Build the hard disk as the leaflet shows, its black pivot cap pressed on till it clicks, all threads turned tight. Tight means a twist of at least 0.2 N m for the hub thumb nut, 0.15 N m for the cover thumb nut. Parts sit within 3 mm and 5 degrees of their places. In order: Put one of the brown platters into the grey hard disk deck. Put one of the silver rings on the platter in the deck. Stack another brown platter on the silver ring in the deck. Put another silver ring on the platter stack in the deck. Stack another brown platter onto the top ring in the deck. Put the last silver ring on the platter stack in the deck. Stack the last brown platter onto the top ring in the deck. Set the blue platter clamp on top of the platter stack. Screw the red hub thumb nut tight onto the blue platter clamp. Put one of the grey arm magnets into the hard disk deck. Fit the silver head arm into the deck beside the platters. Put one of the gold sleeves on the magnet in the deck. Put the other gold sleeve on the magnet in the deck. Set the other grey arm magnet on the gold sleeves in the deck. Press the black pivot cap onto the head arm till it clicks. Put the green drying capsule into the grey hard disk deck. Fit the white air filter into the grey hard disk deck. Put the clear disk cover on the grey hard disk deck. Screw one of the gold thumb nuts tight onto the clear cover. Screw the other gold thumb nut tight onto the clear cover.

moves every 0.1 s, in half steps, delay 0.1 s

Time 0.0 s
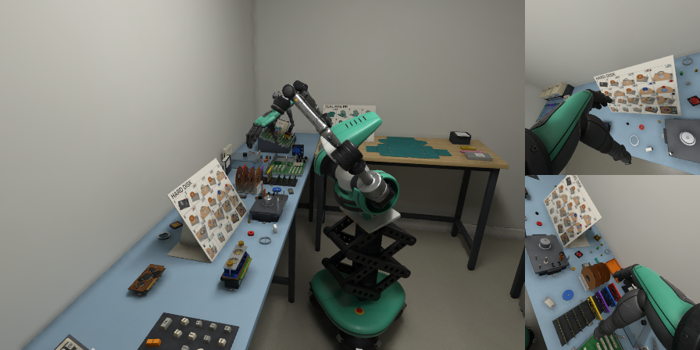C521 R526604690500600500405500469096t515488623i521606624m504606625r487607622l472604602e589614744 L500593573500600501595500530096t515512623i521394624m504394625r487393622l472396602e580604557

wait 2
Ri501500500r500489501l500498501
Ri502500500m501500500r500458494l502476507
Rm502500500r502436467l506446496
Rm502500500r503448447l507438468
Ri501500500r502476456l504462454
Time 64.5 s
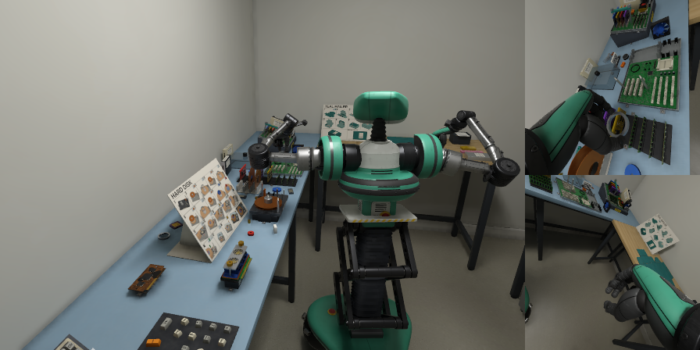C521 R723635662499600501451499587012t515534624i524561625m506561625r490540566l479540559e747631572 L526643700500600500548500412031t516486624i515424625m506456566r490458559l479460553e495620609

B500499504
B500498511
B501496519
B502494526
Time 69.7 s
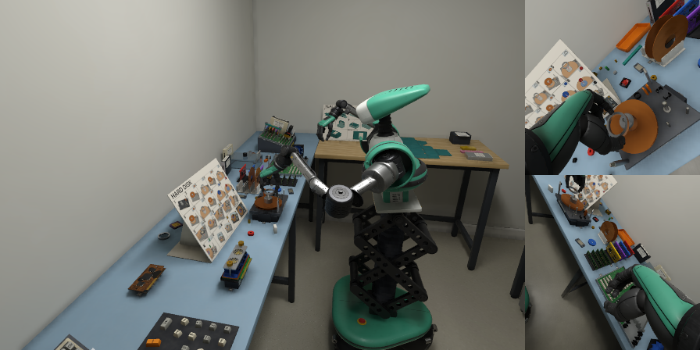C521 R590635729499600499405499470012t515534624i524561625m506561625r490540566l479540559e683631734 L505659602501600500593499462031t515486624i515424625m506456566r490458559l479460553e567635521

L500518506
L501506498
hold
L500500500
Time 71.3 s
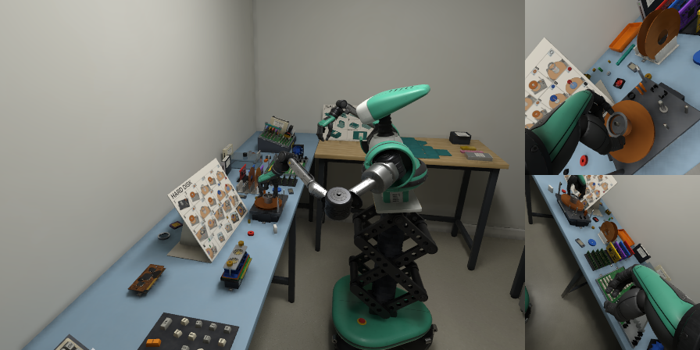C521 R590635729499600499405499470012t515534624i524561625m506561625r490540566l479540559e683631734 L503665604501600500591499459031t515486624i515424625m506456566r490458559l479460553e567638522

L500506500
L502506501
L500508500
L500510500
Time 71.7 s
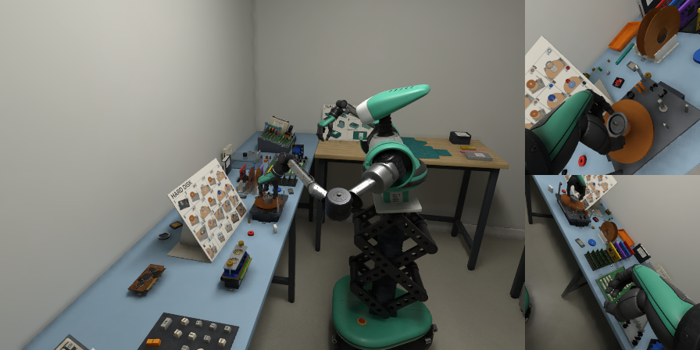C521 R590635729499600499405499470012t515534624i524561625m506561625r490540566l479540559e683631734 L503666604501600500591499459031t515486624i515424625m506456566r490458559l479460553e567639522

L500510500
L500510500
L500510500
L501512498
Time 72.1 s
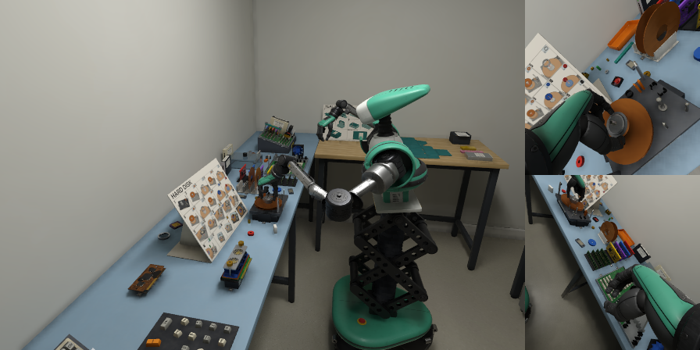C521 R590635729499600499405499470012t515534624i524561625m506561625r490540566l479540559e683631734 L503668604501600500591499459031t515486624i515424625m506456566r490458559l479460553e567639522

L502512499
L502510501
L500506500
L500504500
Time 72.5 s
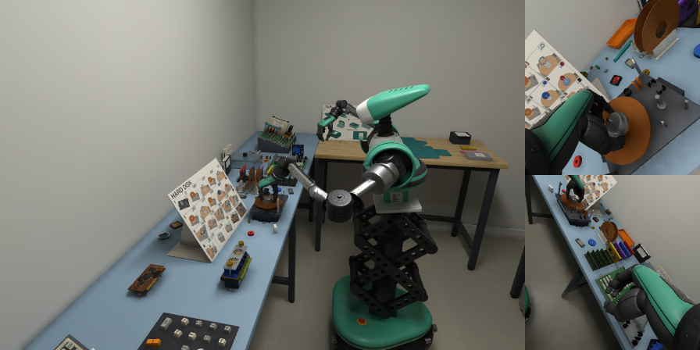C521 R590635729499600499405499470012t515534624i524561625m506561625r490540566l479540559e683631734 L503671604500600500591500459031t515486624i515425625m506456566r490458559l479460553e568640522

Lt499493500i501506500
hold
L500500500
hold
hold
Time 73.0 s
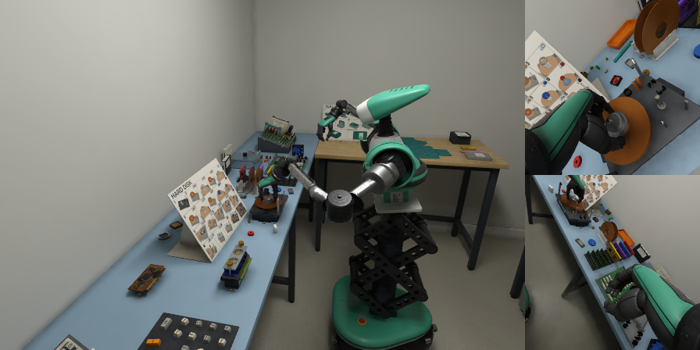C521 R590635729499600499405499470012t515534624i524561625m506561625r490540566l479540559e683631734 L503670604500600500591500459031t514486625i515424626m506456566r490458559l479460553e568640522

hold
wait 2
R475502486500504500500t500497500i500502500m500502500 Lt500497500i500503500
R448506472500508500500 Lt500501500i500501500
R419508458500512500500 Li500499500
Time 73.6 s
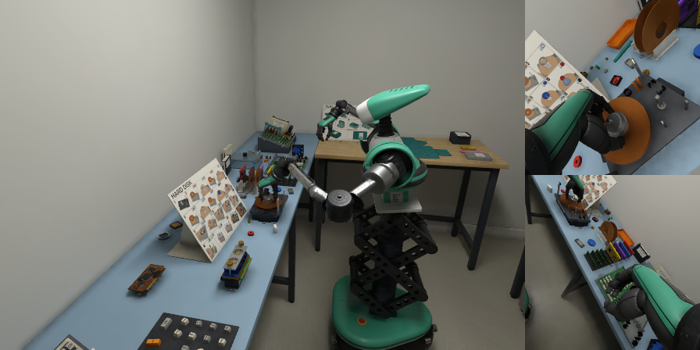C521 R589635728499600499404499471013t515533624i524561625m506561625r490540566l479540559e682630734 L503670604500600500591500459031t514486625i515424626m506456566r490458559l479460553e568640522

R398508450500514500500 Lt500502500i500498500
R389510443500516500500 L498500499t500502500i500497500
R388508442499516502500 L498494499t500503500i500497500
R388508441499516502500 L500474500t500504500i500492500m500500503r500500502l500500502
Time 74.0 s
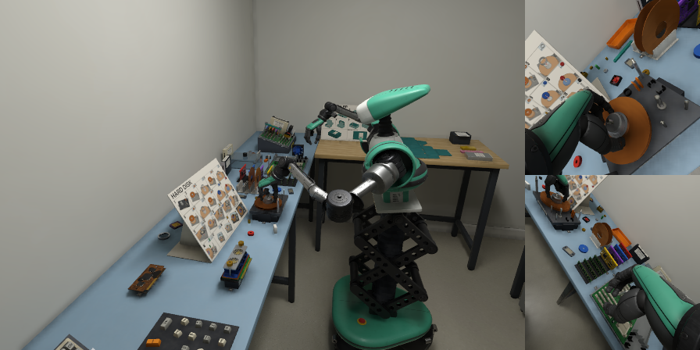C521 R569637718500600499402500480017t515531624i524563625m506563625r490540566l479540559e668621741 L503670604500600500591500459034t514488625i515423626m506456566r490458559l479460553e568640522

R388508441501516502500 L503452497t500501500i500494500m500500505
R388506442501516502500e383452493 L511434482500504500500t501500500i501497500m500500506
R388506442499518502500e382452483 L521424464500506500500m500500505r500500502l500500502
R388506441499518502500e385458473 L534422441500508500500i500501500
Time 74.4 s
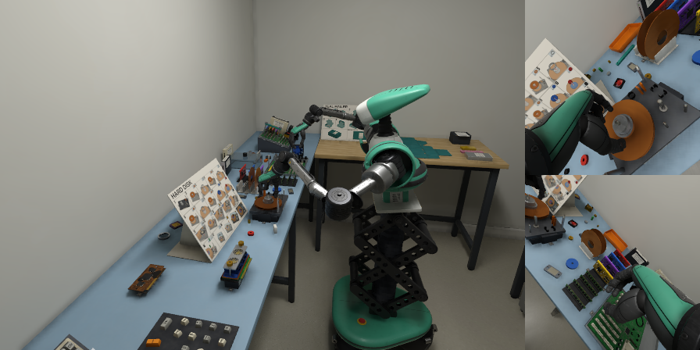C521 R544639706500600500400500492017t515531624i524563625m506563625r490540566l479540559e644611742 L504662602500600500591499458039t514490625i515416626m506456571r490458561l478460555e567637521

R388510441501516502500e383464460 L547428424500512500500r500500502
R388508442501516502500 L554434414500512500500r500500502l500500502
R388508442501518502500 L558444408501512498500
R388510442499518502500 L561452405501512498500r500500502
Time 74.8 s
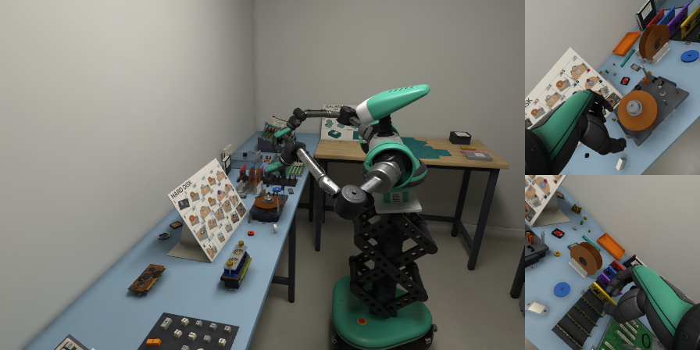C521 R520640693500600500400500504017t515531624i524563625m506563625r490540566l479540559e619602734 L513646587499600500587500452038t515490625i515417626m506456574r490458563l478460557e576630509

R388512442499516502500 L561458403501512498500r500501501l501500501
R389514445502516501500 L562464401499514498500r500501501
R393520446502518501500e413504398 L562468399501514498500r500501501l501501501
R413526456501514502500e431508407 L563472397501512498500e645424465
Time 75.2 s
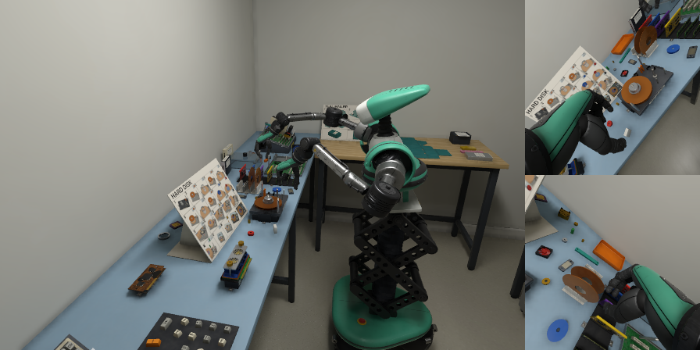C521 R497643681501600500401501516017t515531624i524563625m506563625r490540566l479540559e596601717 L526637567500600499583500444038t515490625i515417626m506456574r490459565l479460559e598619494

R439526468501510502500 L565478398501512498500r500501501e640438484
R467522484501508502500 L564486400501512498500e630460498
R488512497 L561492405500510500500e614476508
R499506504499500502500 L549506423500508500500
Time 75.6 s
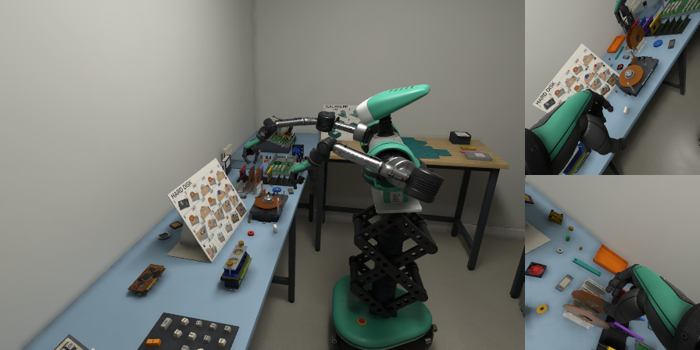C521 R483648673501600500403501524017t515531624i524563625m506563625r490540566l479540559e585603701 L540633546500600499577500436038t515490625i515417626m506456574r490460566l479461559e627606489

R501502504 L535514445501506498500
L517512471501504498500
hold
hold
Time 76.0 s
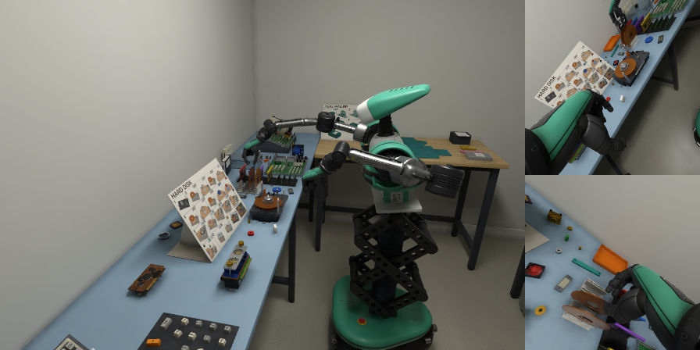C521 R483649674500600500403500524017t515531624i524563625m506563625r490540566l479540559e585604702 L547635534499600500574500433038t515490625i515417626m506456574r490460566l479461559e641605491

hold
hold
hold
hold
R500516500
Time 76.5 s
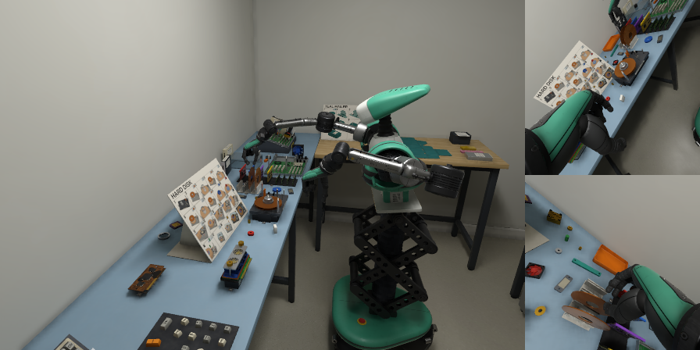C521 R482649674500600500403500524017t515531624i524563625m506563625r490540566l479540559e585604702 L547635534500600500574500432038t515490625i515417626m506456574r490460566l479461559e641605491

R500532500
R502538501
R502530501499502502500
R500516500
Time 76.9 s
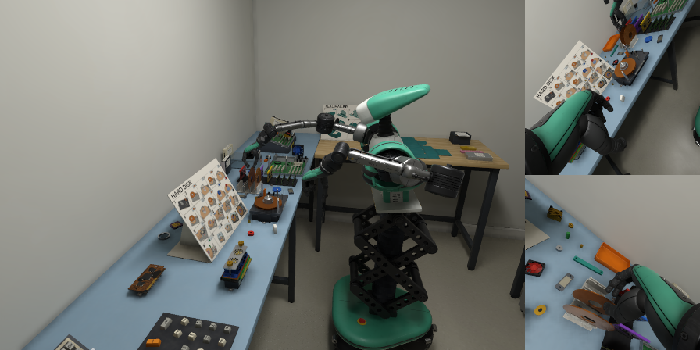C521 R482655674500600500403500524017t515531624i524563625m506563625r490540566l479540559e585606703 L547635534500600500574500433038t515490625i515417626m506456574r490460566l479461559e641605491

R501504498500500500500
hold
hold
Rt500502500i500498500m500497500
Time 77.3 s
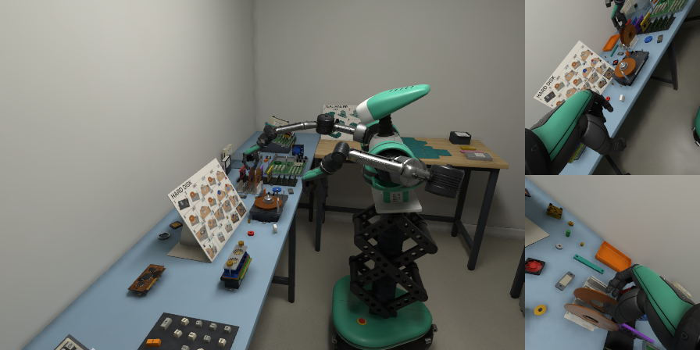C521 R482657674500600500403500524017t515531624i524563625m506563625r490540566l479540559e585607703 L547635534500600500574500432038t515490625i515417626m506456574r490460566l479461559e641605491

Rt500504500i500495500m500495500
Rm500495500
R500500500t500504500i500495500m500495500
Rt500503500i500495500m500495500
Rt500503500i500495500m500495500
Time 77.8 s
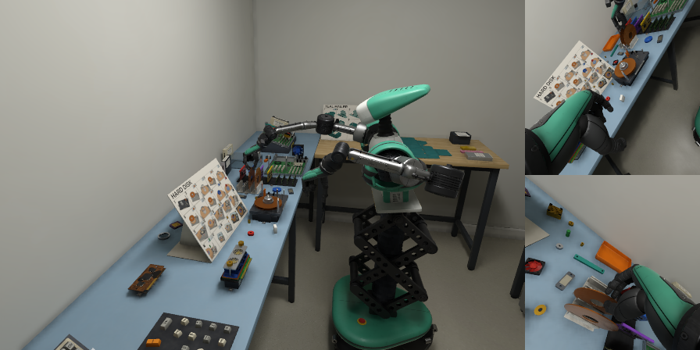C521 R482657674500600500403500524008t515534624i524558625m506557625r490540566l479540559e585607703 L547635534500600500574500432038t515490625i515417626m506456574r490460566l479461559e641605491

Rt500504500i500495500m500495500
Ri500496500m500496500
R502496501m500499500
R502482501t501515495i498493497m499493496r500500499l500500499
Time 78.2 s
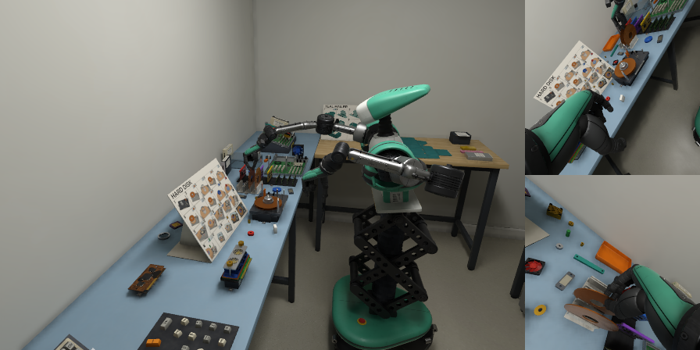C521 R482657674500600500403500524000t515537624i524552626m506552626r490540566l479540559e585607703 L547635534500600500574500432038t515490625i515417626m506456574r490460566l479461559e641605491

R500464500t504530485i496485492m498485490r500500497l500500497
R500436500t506540475i494480488m498480486
R501416498504496499500t506538476i493481489r500500497
R503408490520476497500t505539476i491481490m497480487r500500497l501501498e501454475
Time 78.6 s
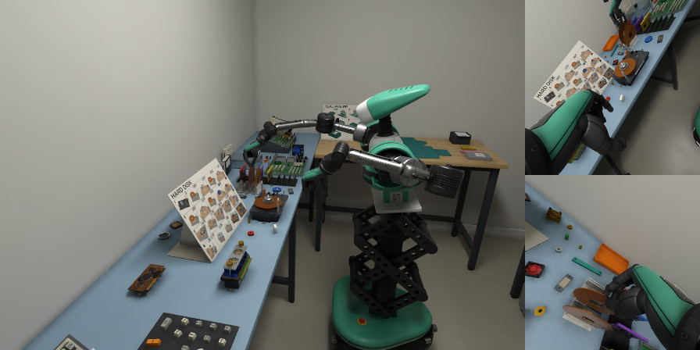C521 R482650674500600500403500524000t516540624i527550625m507551625r490540564l479540557e585605702 L547635534500600500574500432038t515490625i515417626m506456574r490460566l479461559e641605491

R509412478537454496500t506538477i493480490l501501498
R516418467549442495500r500500497l501501498
R520426458554438495500i494479489r500501497l500500498
R528438448554436495500
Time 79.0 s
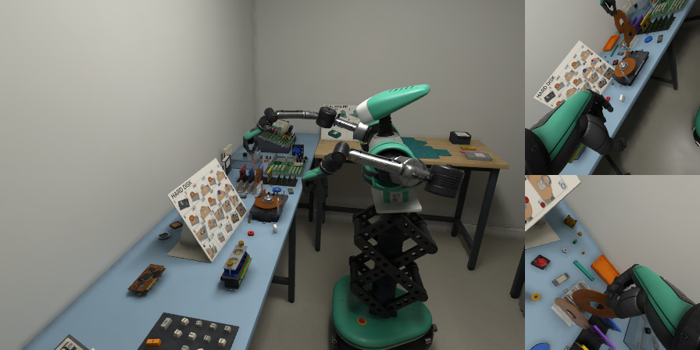C521 R484631670499597523400500496000t515541623i524551625m506551625r490540561l479541554e585595697 L547635534500600500574500433038t515490625i515417626m506456574r490460566l479461559e641605491

R535450437552436494500r500501497l500500498
R541466429554438495500
R546480426554438495500e511466484
R547496424554438495500r500501499l500501499
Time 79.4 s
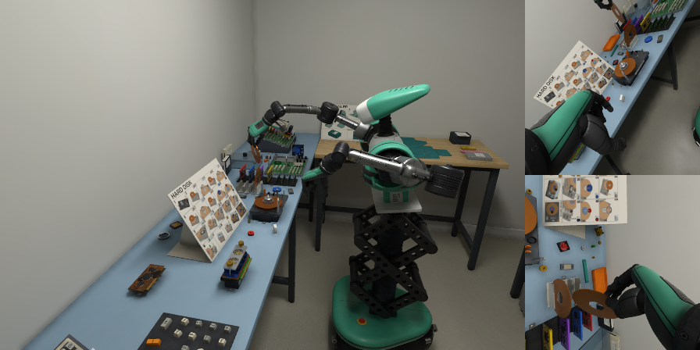C521 R491620659483581556413514453000t515541623i523551625m506551625r490541557l479541552e586589693 L547635534500600500574500432038t515490625i515417626m506456574r490460566l479461559e641605491

R547508424553438497500
R549520425551436496500
R548528428551436496500r500501499
R547536432552438499500e503488488
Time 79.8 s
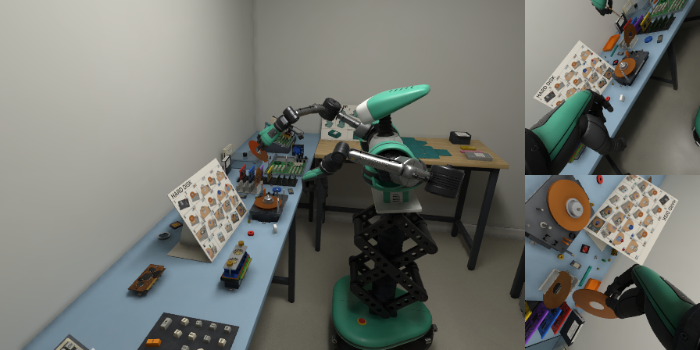C521 R500620643455556569442541429000t515541623i523551625m506551625r490542557l478542551e588584690 L547635534500600500574500432038t515490625i515417626m506456574r490460566l479461559e641605491

R546542436552438500500e504486487
R545546438551438502500
R542552441551438502500
R540558447553438505500
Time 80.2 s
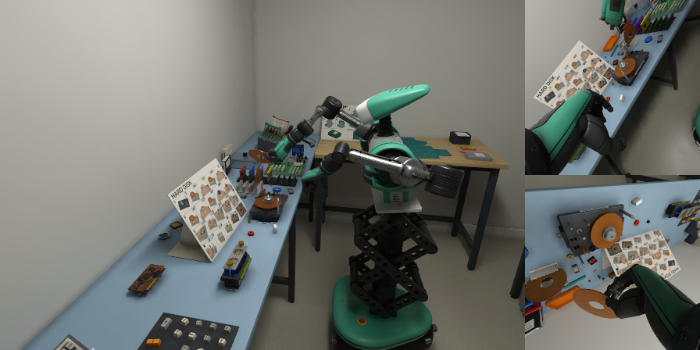C521 R508628628424530558475569432000t515541623i523551625m506551625r490543556l478542551e588582688 L547635534500600500574500432038t515490625i515417626m506456574r490460566l479461559e641605491

R537560452552436507500e498498487
R533564458550436506500e498498487
R530568463550438508500e496500484
R525574470549438510500e485526500 L500500500
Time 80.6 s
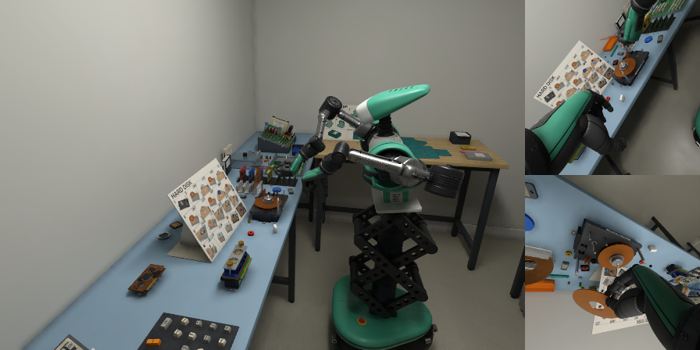C521 R515640616403509524498591458000t515541623i523551625m506551625r490543556l478542551e588582685 L547635534500600500574500433038t515490625i515417626m506456574r490460566l479461559e641605491

R519574478549438512500e476558526
R512566489541448510500e476570539
R506552495531460509500e483564537
R502532499515478504500e490544526
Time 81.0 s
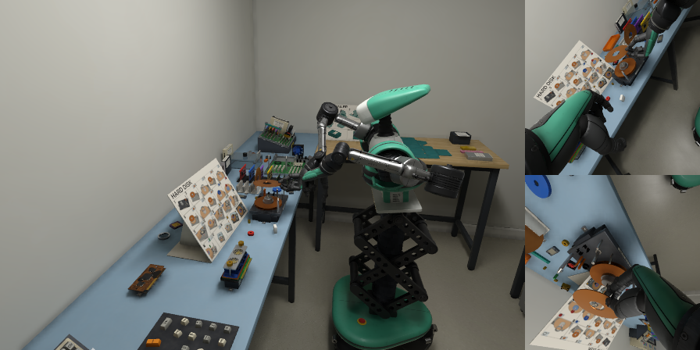C521 R519655609402501482502600493000t515541623i523551625m506551625r490543556l478542551e584591688 L547635534500600500574500433038t515490625i515417626m506456574r490460566l479461559e641605491

R502516499506492502500e495528511
hold
hold
hold
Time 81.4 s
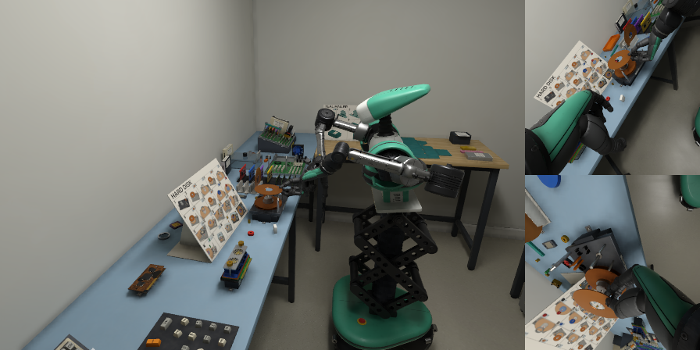C521 R519660609404500472500600501000t515541623i523551625m506551625r490543556l478542551e582598691 L547635534500600500574500433038t515490625i515417626m506456574r490460566l479461559e641605491

hold
hold
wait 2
R500504500502500492500
R498510501504500485500
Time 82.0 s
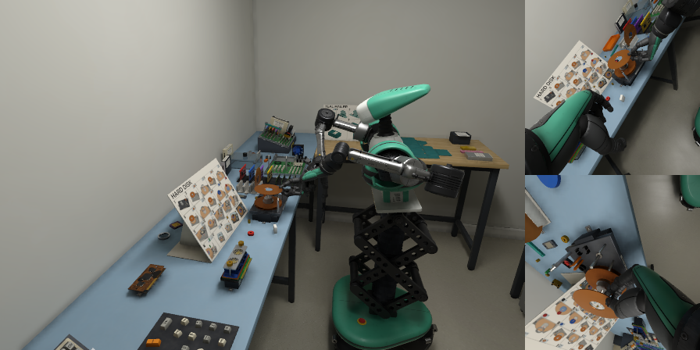C521 R519660609404500472500600500000t515541623i523551625m506551625r490543556l478542551e582598691 L547635534500600500574500432038t515490625i515417626m506456574r490460566l479461559e641605491

R497514503509502478500
R498518501509502476500
R498516499507500481500
R498512499505500489500
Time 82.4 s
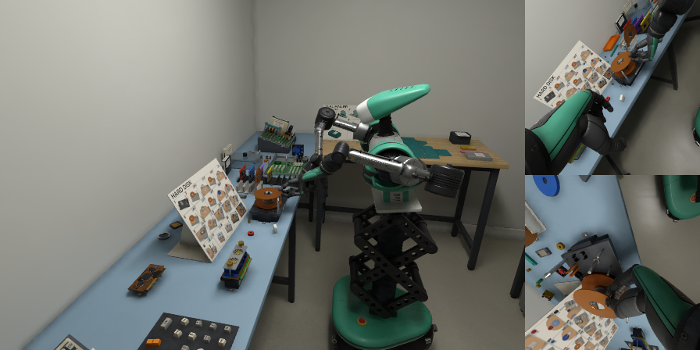C521 R519664609405516474515599506000t515541623i523551625m506551625r490543556l478542551e582596689 L547635534500600500574500432038t515490625i515417626m506456574r490460566l479461559e641605491

R500512500
R500514500
R502514501499500498500
R500510500500500492500
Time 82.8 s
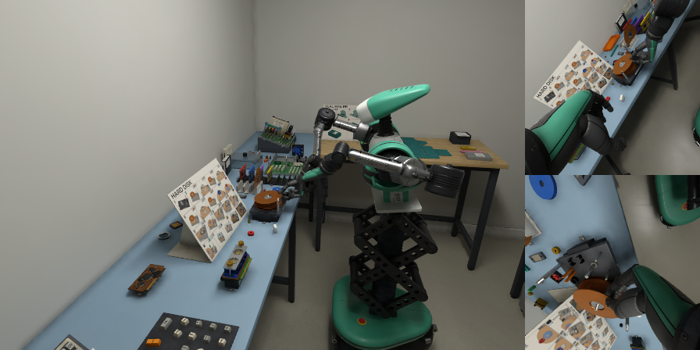C521 R519667609406521474520598508000t515541623i523551625m506551625r490543556l478542551e582597688 L547635534500600500574500432038t515490625i515417626m506456574r490460566l479461559e641605491

R498506501504500485500
R498502501509500476500
R496500501509500469500
R496502499510500465500
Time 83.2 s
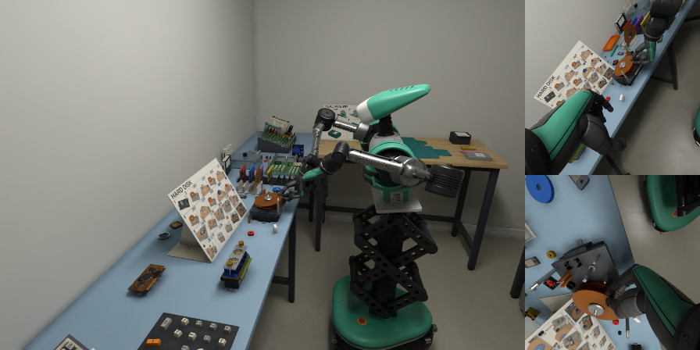C521 R519669609409533475531595511000t515541623i523551625m506551625r490543556l478542551e581597687 L547635534500600500574500433038t515490625i515417626m506456574r490460566l479461559e641605491

R498502499508500471500
R498502499506500479500
R498500499503500488500t506536478i494478488
R500500500502500494500
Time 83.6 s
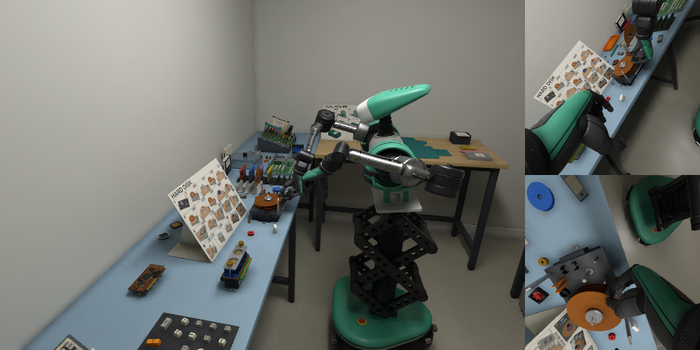C521 R519670609418552477549586516000t515542623i523552625m506552625r490543556l478542551e580599684 L547635534500600500574500433038t515490625i515417626m506456574r490460566l479461559e641605491

hold
hold
Rt504528486i495483492m498483490
R498500501498500499500t501510496i498494498m499494497
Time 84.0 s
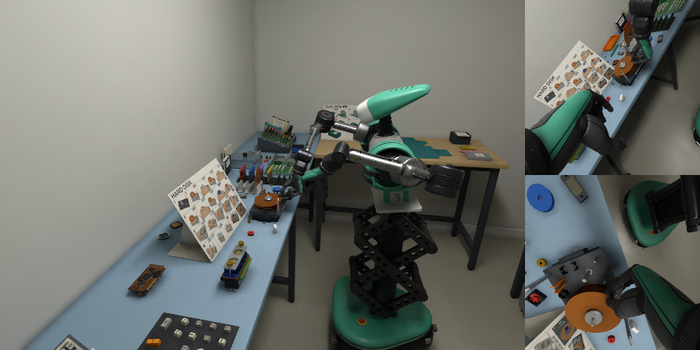C521 R519670609419554477551584516000t515542623i524551625m506552625r490543556l478542551e580599684 L547635534500600500574500433038t515490625i515417626m506456574r490460566l479461559e641605491

R499498502t500499500i500501500m500501500
R501496502498500499500
R506494502t500498500i500501499m500501499
R512492503i500502499m500502499
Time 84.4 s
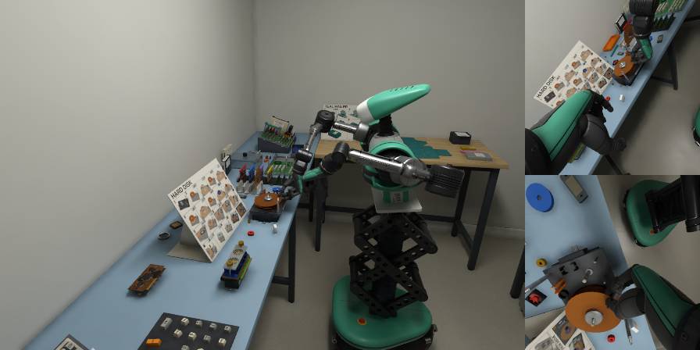C521 R519670609419554476551584515000t515540623i524554626m506554626r490543556l478542551e580599685 L547635534500600500574500432038t515490625i515417626m506456574r490460566l479461559e641605491

R523492507t500495500i500507499m500507499r500499501l500499501
R533492509t500494501i500507500r500497503l500500503
R544486513t500495501i500505500m500504500r500498506l500499503e513478520
R555478520498506499500t500498501r500499504l501497504e519470528
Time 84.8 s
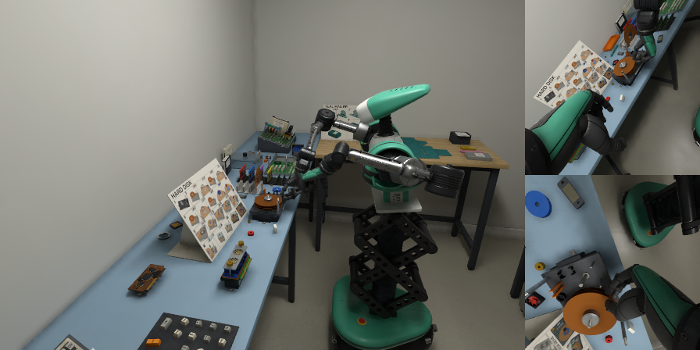C521 R523668610419554476551584515009t515535623i524559625m506560625r490541557l478541552e581597687 L547635534500600500574500432038t515490625i515417626m506456574r490460566l479461559e641605491

R558474546488532497500r500500503l501498505e526470545
R556470574479558494500r500500502l500500503
R553470590475572493500r500500502l500501503
R551468596473576494500r500500502l500500502
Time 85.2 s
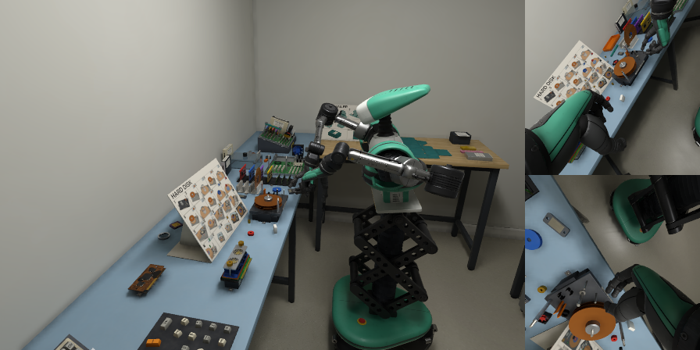C521 R535663620416554490554584497013t515533624i524561625m506561625r490540562l479539557e587591697 L547635533500600500574500432038t515490625i515417626m506456574r490460566l479461559e641605491

R549466595471578494500r500500502e562482580
R549466595471578494500r500500502
R549464597471576494500r500500502
R548464599468576495500
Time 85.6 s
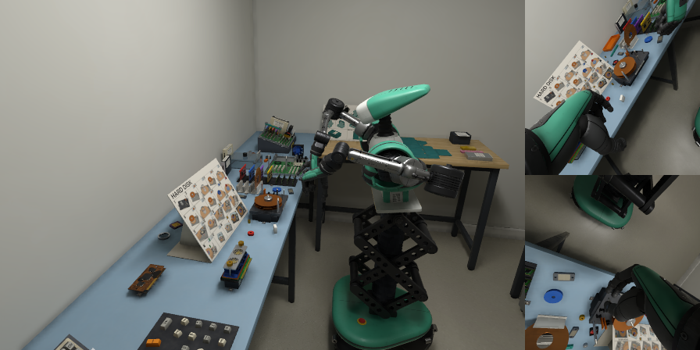C521 R546656642423559524543576451013t515533624i524561625m506561625r490540565l478539559e600588715 L547635534500600500574500432038t515490625i515417626m506456574r490460566l479461559e641605491

R548464599466576494500e601516581
R548462601466576494500e610526573
R547462603466574496500e620542568
R549462606464574496500e625558557
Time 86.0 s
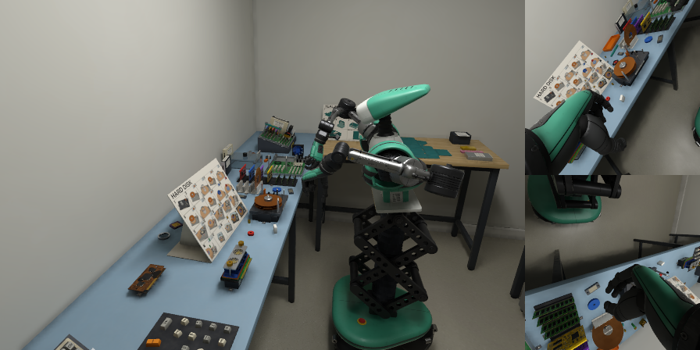C521 R558649664444570545509559419013t515533624i524561625m506561625r490540566l478539559e621592732 L547635534500600500574500432038t515490625i515417626m506456574r490460566l479461559e641605491

R548462608464574496500
R547464609462574495500
R549464610462572495500
R551464613460572495500
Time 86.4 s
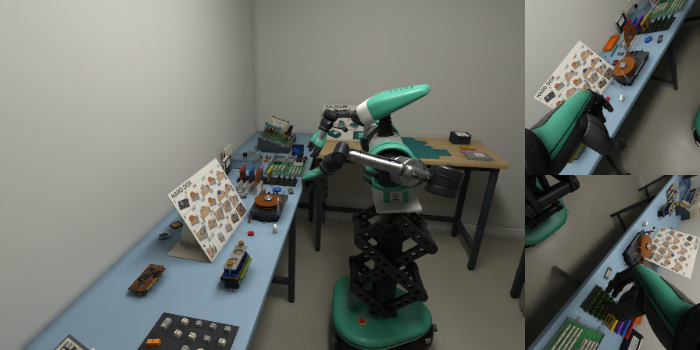C521 R569642686471584546464535413013t515533624i524561625m506561625r490540566l478539559e648607742 L547635534500600500574500432038t515490625i515417626m506456574r490460566l479461559e641605491

R550466614460572495500
R552468617457570496500
R553474617457568496500e568574474
R553482613459564497500e550566473
